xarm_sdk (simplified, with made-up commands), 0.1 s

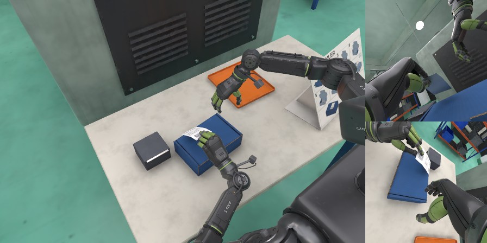R 564 -135 163, -4 -13 -99, 31 94 -13, 70, tips 15 4 124, 21 89 125, 4 90 126, -12 90 121, -27 90 109. L 516 44 162, 96 3 -29, -29 -1 -96, 0, tips 15 -41 124, 16 -53 125, 6 -44 66, -10 -41 59, -21 -40 54. Base. Camera 36 421 989, 54 -33 -77, -58 -81 -6
right.set_servo_cartesian([564.1, -135.3, 162.8, -172.4, 0.2, 161.9])
right.set_gripper_position(624)
right.move_thumb(15.0, 3.8, 124.3)
right.move_index(20.9, 89.1, 125.3)
right.move_middle(3.9, 89.5, 125.6)
right.move_ring(-12.3, 90.0, 121.2)
right.move_little(-27.3, 90.3, 108.8)
left.set_servo_cartesian([515.6, 43.7, 161.8, -106.9, 0.0, -88.4])
left.set_gripper_position(0)
left.move_thumb(15.1, -41.1, 123.7)
left.move_index(16.5, -52.7, 125.1)
left.move_middle(6.2, -44.4, 66.5)
left.move_ring(-10.3, -41.0, 59.3)
left.move_little(-21.4, -40.4, 53.9)
base.move(0.0, 0.0, 0.0)

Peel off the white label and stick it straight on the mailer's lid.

right.set_servo_cartesian([563.9, -135.8, 162.4, -172.4, 0.2, 161.9])
right.set_gripper_position(627)
right.move_thumb(15.1, 3.9, 124.3)
right.move_index(21.5, 89.5, 125.3)
right.move_middle(3.9, 89.3, 125.5)
right.move_ring(-12.3, 90.5, 122.0)
right.move_little(-27.4, 91.5, 108.8)
left.set_servo_cartesian([512.3, 9.5, 154.4, -107.6, 0.1, -87.9])
left.set_gripper_position(2)
left.move_thumb(16.0, -45.8, 122.1)
left.move_index(17.2, -48.1, 123.5)
left.move_ring(-10.5, -41.3, 58.9)
left.move_little(-20.8, -40.3, 53.9)
base.move(0.0, 0.1, 0.0)
